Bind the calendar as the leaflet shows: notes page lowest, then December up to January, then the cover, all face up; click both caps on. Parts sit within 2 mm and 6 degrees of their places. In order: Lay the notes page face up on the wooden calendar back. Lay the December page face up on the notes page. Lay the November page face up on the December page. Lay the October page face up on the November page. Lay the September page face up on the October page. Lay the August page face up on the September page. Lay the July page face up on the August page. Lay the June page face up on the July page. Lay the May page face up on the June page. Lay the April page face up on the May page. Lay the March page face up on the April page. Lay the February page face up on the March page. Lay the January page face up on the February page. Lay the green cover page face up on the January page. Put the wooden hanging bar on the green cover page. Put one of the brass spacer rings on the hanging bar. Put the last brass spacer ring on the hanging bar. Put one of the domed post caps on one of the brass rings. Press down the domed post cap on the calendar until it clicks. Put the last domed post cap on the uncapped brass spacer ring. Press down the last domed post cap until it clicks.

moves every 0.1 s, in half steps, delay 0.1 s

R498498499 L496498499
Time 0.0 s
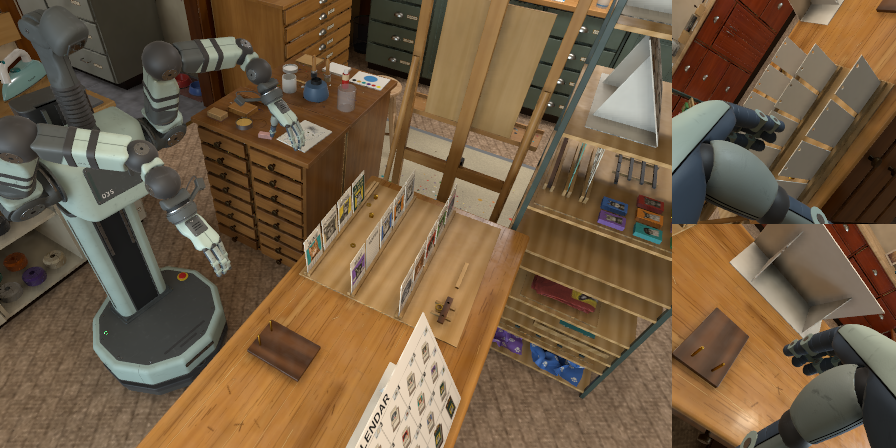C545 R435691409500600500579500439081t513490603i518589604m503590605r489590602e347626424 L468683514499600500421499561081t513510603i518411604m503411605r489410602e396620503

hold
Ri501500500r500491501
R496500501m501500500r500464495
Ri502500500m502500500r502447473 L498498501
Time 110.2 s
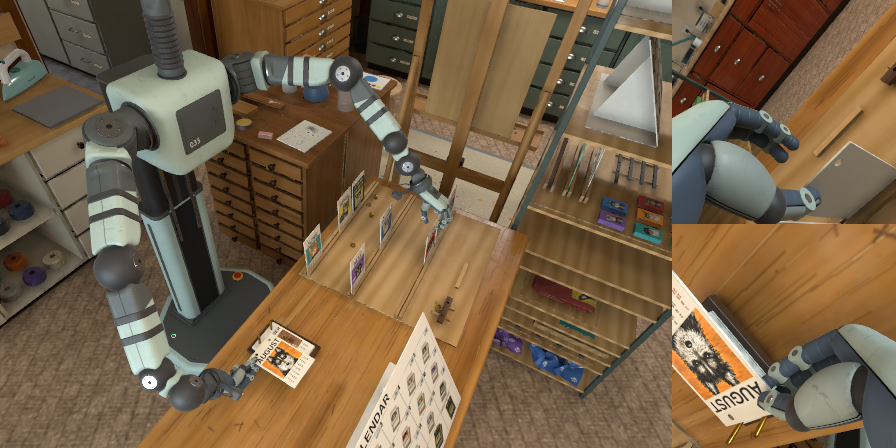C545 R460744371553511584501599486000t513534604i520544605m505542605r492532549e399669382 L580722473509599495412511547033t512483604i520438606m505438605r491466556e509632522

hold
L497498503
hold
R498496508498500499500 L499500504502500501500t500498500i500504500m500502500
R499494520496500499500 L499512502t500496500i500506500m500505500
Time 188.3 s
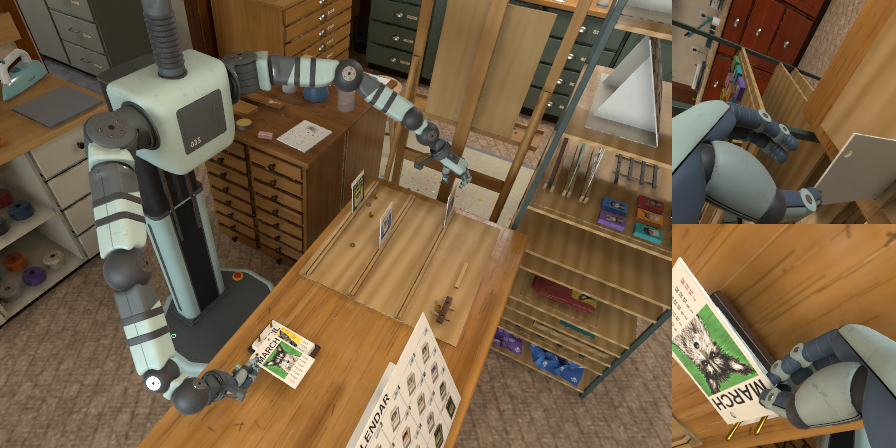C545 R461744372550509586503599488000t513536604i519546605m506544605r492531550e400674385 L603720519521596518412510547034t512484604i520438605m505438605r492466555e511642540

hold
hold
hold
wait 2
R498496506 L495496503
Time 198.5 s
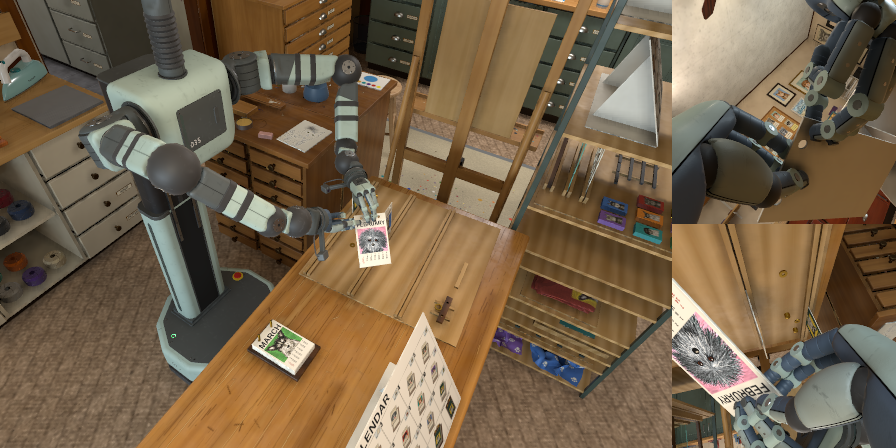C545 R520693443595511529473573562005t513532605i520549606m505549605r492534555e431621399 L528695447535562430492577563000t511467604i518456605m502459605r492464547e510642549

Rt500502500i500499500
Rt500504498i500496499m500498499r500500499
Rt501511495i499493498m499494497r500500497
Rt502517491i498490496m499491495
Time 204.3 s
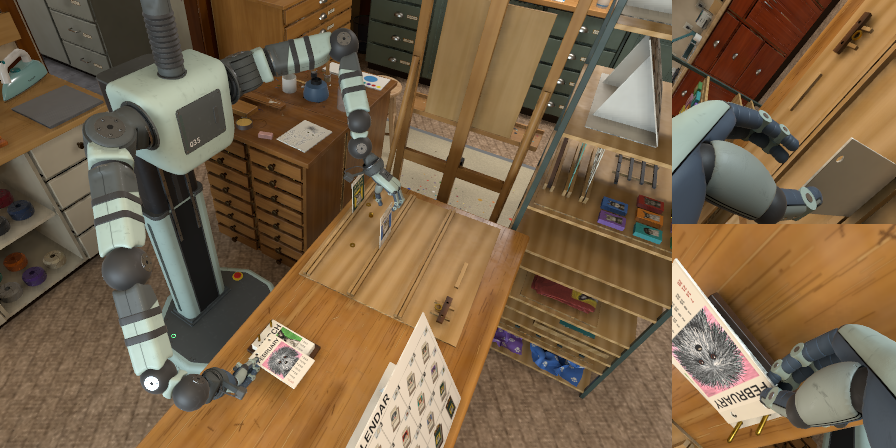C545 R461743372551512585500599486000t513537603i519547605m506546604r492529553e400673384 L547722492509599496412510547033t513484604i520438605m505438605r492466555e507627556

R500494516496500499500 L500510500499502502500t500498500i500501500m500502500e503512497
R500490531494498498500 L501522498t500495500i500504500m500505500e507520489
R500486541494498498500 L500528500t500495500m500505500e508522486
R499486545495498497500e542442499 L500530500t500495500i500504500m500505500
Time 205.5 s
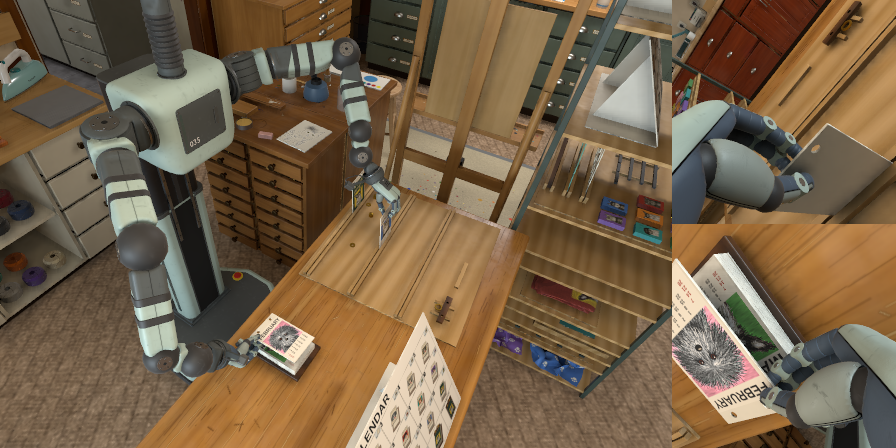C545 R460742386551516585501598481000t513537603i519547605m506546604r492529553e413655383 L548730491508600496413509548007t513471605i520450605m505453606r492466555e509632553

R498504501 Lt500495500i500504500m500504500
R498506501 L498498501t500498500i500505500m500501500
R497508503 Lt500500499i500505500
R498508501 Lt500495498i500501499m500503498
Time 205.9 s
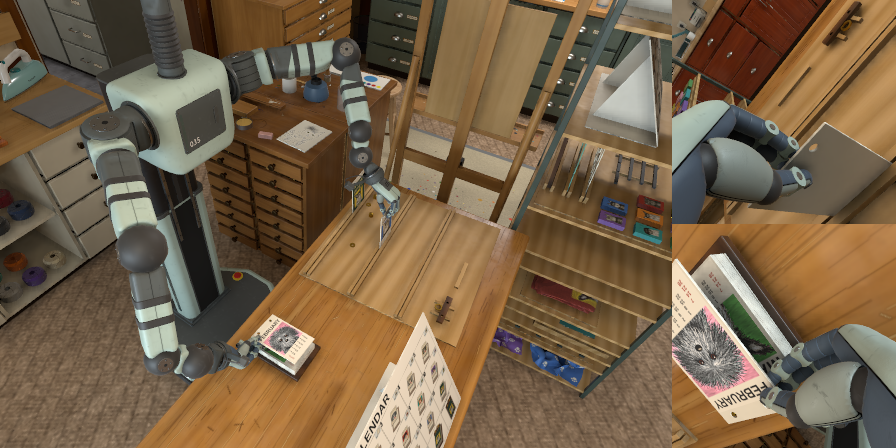C545 R460744386551516585501598481000t513537603i519547605m506546604r492529553e412657383 L548730491508600496413509548000t513468605i520455605m505456606r492466555e509632553

R498508501 Lt500489496i499502498m500506497r500500499
R498510501 Lt501483495i498504498m499508496r500500497
R499508502 Lt502483494i498505498m499509496
R499506502 Lt502485494i499506498m499510495
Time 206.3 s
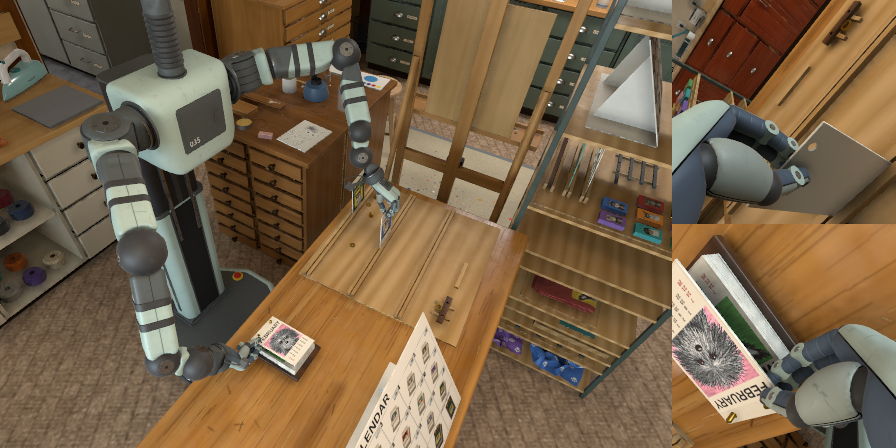C545 R460746386551516585501598481000t513537603i519547605m506546604r492529553e412659384 L548730491508600496413509548000t513466604i519455605m505456606r492466553e509632553

Li499506497r500500498
Lr500500498
Lt501485494r500500498
hold
Rt501512495i499494498m499495498 L498496501i499505498r500500498
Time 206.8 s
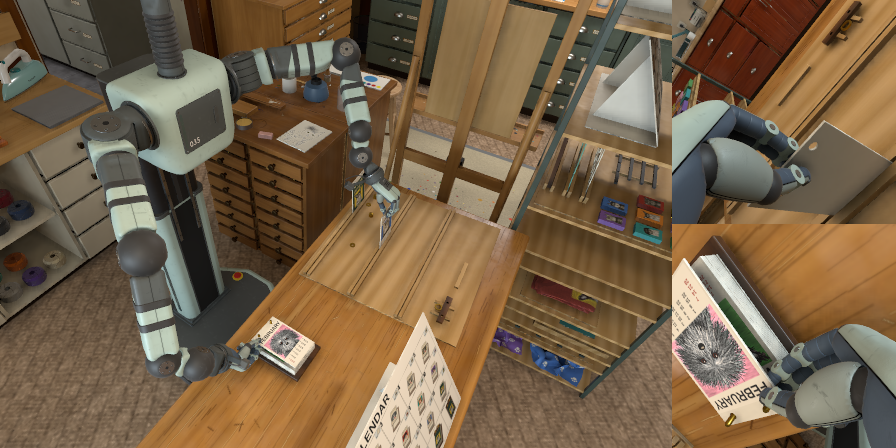C545 R461747386551516585501598481000t514537603i519547605m505545604r492529553e411660384 L548730491508600496413509548000t513466604i520456604m508457606r492466550e509632553

Rt500504498i500498499m500498499 L498488501
Rt500499500i500501500m500501500 L496478501
L496468501r500499499
Ri500501500m500502500 L496458501498504499500
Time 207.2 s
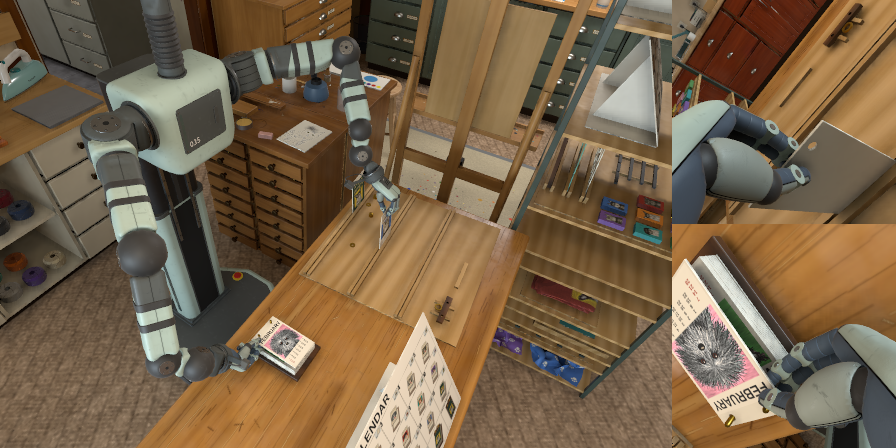C545 R460747386551516585501598481000t514535604i519548605m505545604r492529553e411660384 L547728491508600496413509548000t513466604i520456604m508457606r492466549e509631554

R497498503t500500499i500501500 L495452495493510496500
R498496501t500498500i500503500m500505500 L497450489489514493500
R498494499t500496500i500504500m500507500 L498452485488516491500m497510494r500499499
R498494493t500496500i500503500m500508501 L498456485486518490500
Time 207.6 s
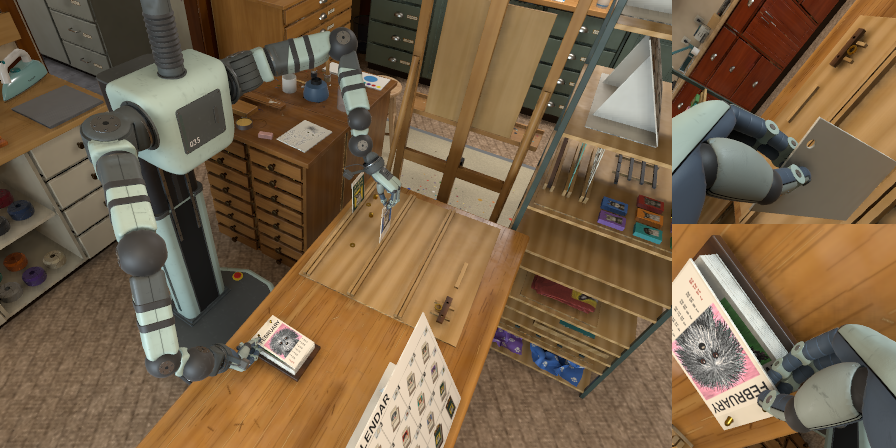C545 R460746386551516585501598481001t514534603i519550605m505546604r492529553e411660384 L547719490510599491416514552000t514466604i520456605m507457606r492465548e506627559

R497494487t500498500i500501500m501507501 L498458485486518490500
R496490482i500499500m500502501 L498458485486518490500
R496484474m500498500 L496458484488518491500
R499478473502502499500t500499500r500501500 L498458485487518493500
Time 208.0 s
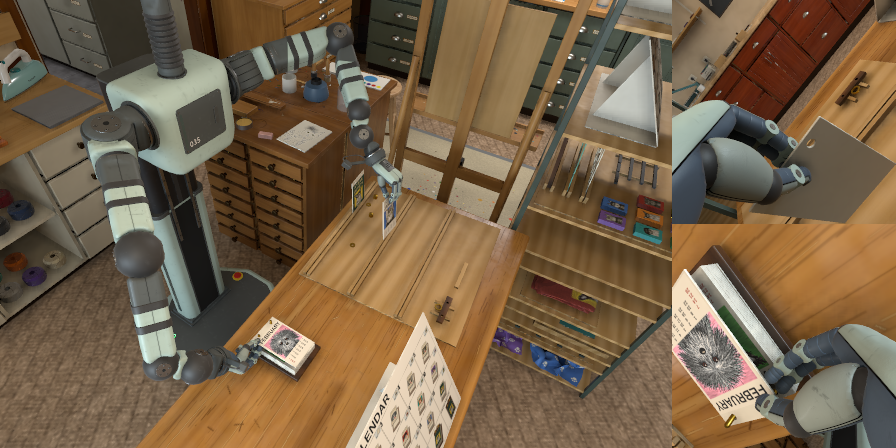C545 R460745384551516585501598481010t514530603i519552605m506553604r492529553e410661383 L547710486515597479425525561000t514466604i520456605m507457605r492464547e504626566

R516468502508510502500t499497500m500499500r500503501 L498458485486518492500
R533458540515520506500t499497501i500501501m500501501r500504502 L498458485486518490500e492514521
R543452563520524509500t499497501 L499460487486518490500e494512515
R546450570522526510500i500501500r500502501 L499462487486518492500
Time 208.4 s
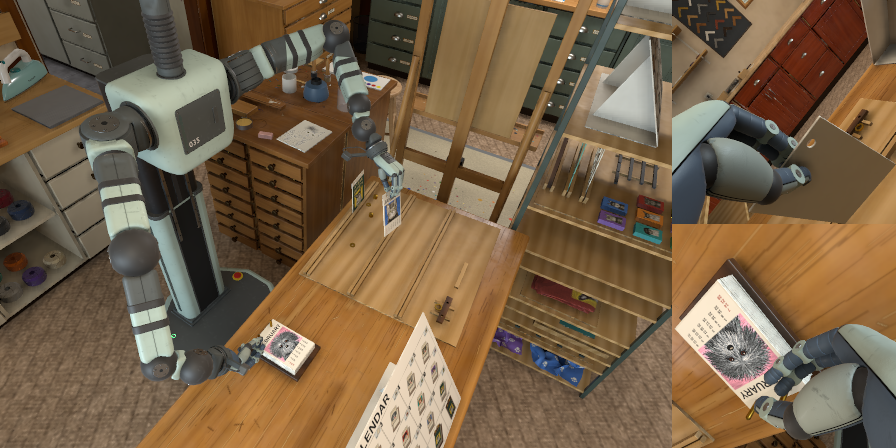C545 R464739384556512582498599487011t513528604i519552605m506552605r492531554e411656382 L547701481518593468435536567000t514466604i520455605m507457605r492464547e501627571

R546450568522528510500 L494466482486518492500
R545450565523528508500t500499500 L488470476486518490500i499504499
R547450566525526509500 L481484470486518490500
R547450566522526510500e528454520 L478494465488516491500
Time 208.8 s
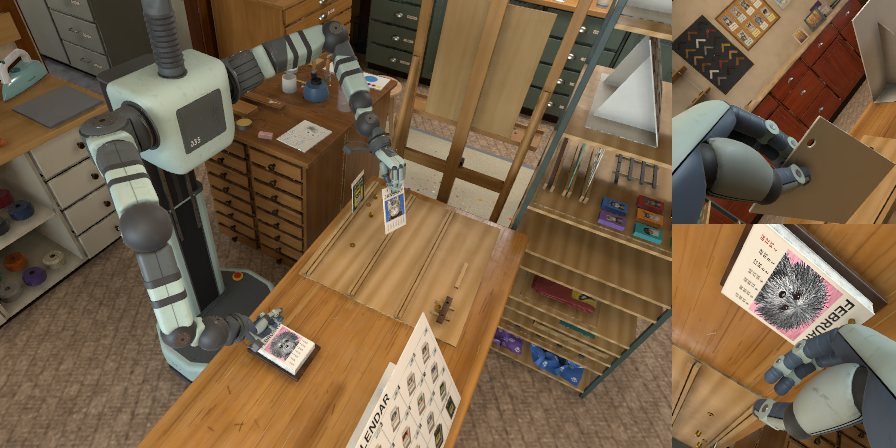C545 R475728398571504570490599505013t513526604i519553605m506552605r492533555e418642385 L546694477519588456447547571000t514466604i520455605m507457605r492464547e500628573

R548448568522526510500e527454522 L475500460487518493500t501485494i499506498
R546448568523526508500e525458523 L473502460486518492500
R547450566523528508500e519460522 L471504459486518490500
R548448568524528510500 L471504459486518490500
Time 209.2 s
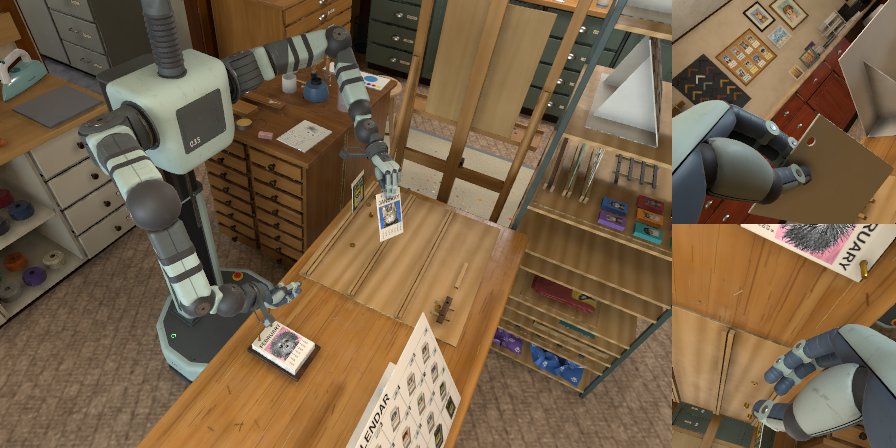C545 R485718411583499555486596524014t513526604i519553605m506552605r492533555e423631389 L542693469518582446460556572000t514466604i520455605m507458605r492464547e503631569

R546448568524526510500 L471502459486518490500
R546448568523526508500 L471502459486518490500
R548448568523528508500 L471502459486518490500
R547450566522526510500 L475502460486518492500
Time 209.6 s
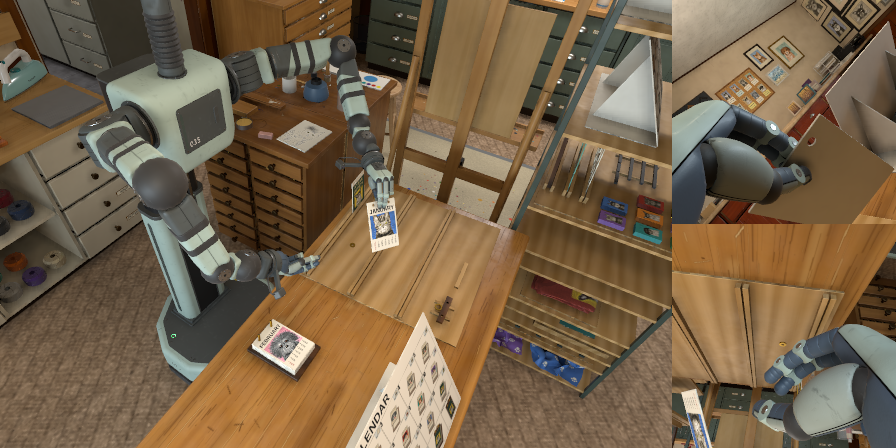C545 R496707425593497537486589543014t513526604i519553605m506552605r492533555e426623394 L536694460516575436474566571000t514466604i521455605m507458605r492464547e507635562

R548448568522526510500 L473504460486518492500
R549450565521526508500 L473504462488516491500
R548460552517520506500e523478537 L476502467490514491500
R543474532511512505500e522490533 L482500475491512494500
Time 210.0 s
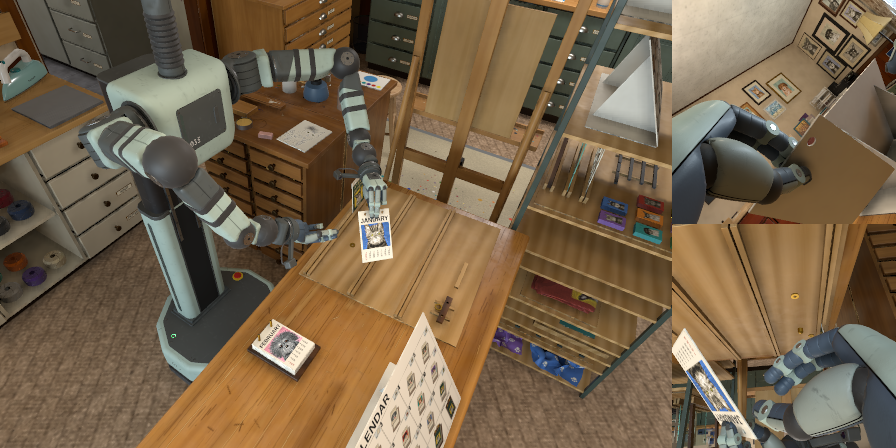C545 R507696439598499518490580559014t513526604i519553605m506552605r492533555e430616400 L531695451511568427487574566000t514466604i521455605m507458605r492464547e509640554

R525488515506506502500 L489500487
L493498494
hold
R496498499
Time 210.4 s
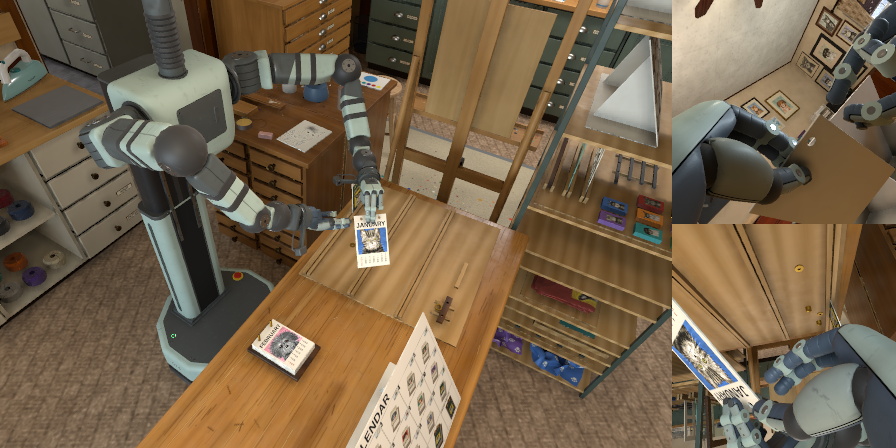C545 R514693443599500512492576564014t513526604i519553605m506552605r492533555e433615405 L529695447509564424492576564000t514466604i521455605m507458605r492464547e510642550

hold
hold
hold
hold
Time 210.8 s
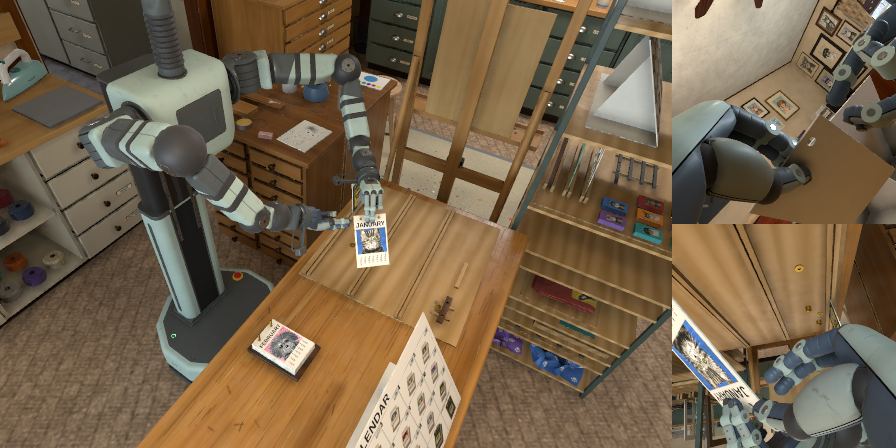C545 R513693443599500512492576564014t513526604i519553605m506552605r492533555e433615405 L529695447509564424492576564000t514466604i521455605m507458605r492464547e510642550

hold
R501496496505492505500
R508494494509484513500
R513494491511480515500e495514486
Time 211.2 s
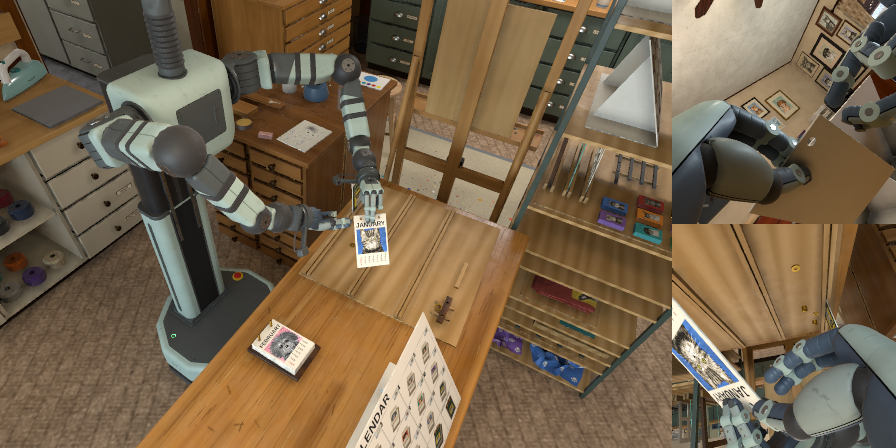C545 R514693443599503516487575565014t513526604i519553605m506552605r492533555e433615405 L529695448509564424492576564000t514466604i521455605m507458605r492464547e510642550

R516496494511480515500e495524480
R519498499506488510500e500526485
R518500503e505522495
R509500504
